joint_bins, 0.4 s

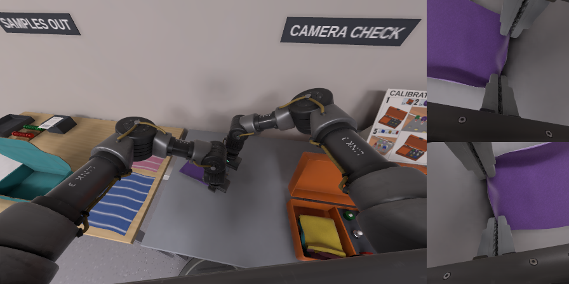R joints 90 12 -125 83 -47 16 16, 516 -97 20, -17 19 -97, 55 83 7, 3. L joints 80 -7 -110 93 -70 -26 156, 449 -53 20, 25 -8 -97, -55 -83 -7, 2. Torso joints 812. Base. Head -5 46. Camera 131 -8 659, 69 -6 -72, -9 -100 0

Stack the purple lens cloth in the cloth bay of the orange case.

139 125 138 129 118 136 139 5 142 141 138 146 120 138 125 0 128 128 128 128 128 128
